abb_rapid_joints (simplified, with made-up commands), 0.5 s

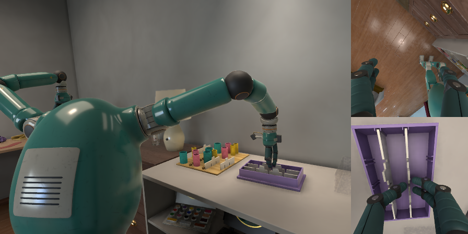R joints 96 128 -107 88 115 -61 1, 271 -697 60, 5 -3 -100, 88 -48 5, 10, tips 0 -14 145, 12 13 146, -12 13 146. L joints 32 124 12 107 -52 97 -60, 376 379 300, 0 0 -100, 0 -100 0, 126, tips 0 75 145, 12 -74 147, -12 -74 147. Torso joints 408. Base. Camera -668 -456 404, 98 18 -12, 17 -98 -7
T_ROB_R: MoveAbsJ [95.6,127.7,-106.6,87.5,114.7,-61.3,1.3], v10, fine, tool0;
T_ROB_R: g_MoveTo 9.9;
T_ROB_R: Set_thumb [0.0,-13.8,144.9];
T_ROB_R: Set_index [11.5,13.2,146.0];
T_ROB_R: Set_middle [-11.5,13.2,146.0];
T_ROB_L: MoveAbsJ [31.7,124.5,12.3,106.8,-52.5,97.3,-60.1], v10, fine, tool0;
T_ROB_L: g_MoveTo 126.1;
T_ROB_L: Set_thumb [0.0,75.1,145.4];
T_ROB_L: Set_index [11.5,-74.1,146.5];
T_ROB_L: Set_middle [-11.5,-74.1,146.5];
Set_torso [407.8];
Set_base [0.0,0.0,0.0];

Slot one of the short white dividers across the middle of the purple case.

T_ROB_R: MoveAbsJ [95.9,124.1,-94.3,92.5,109.8,-69.6,0.5], v200, fine, tool0;
T_ROB_R: g_MoveTo 14.1;
T_ROB_R: Set_thumb [0.0,-16.5,145.9];
T_ROB_R: Set_index [11.5,14.0,146.1];
T_ROB_R: Set_middle [-11.5,13.9,146.1];
Set_base [-0.1,0.0,0.0];
